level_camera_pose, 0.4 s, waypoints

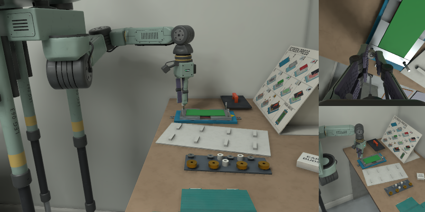R 85 275 985, 0 100 0, 28 0 -96, 13. Base. Camera 339, -1 29 96, 100 4 0
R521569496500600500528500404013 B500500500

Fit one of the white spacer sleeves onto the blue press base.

R521571496500600500528500404008
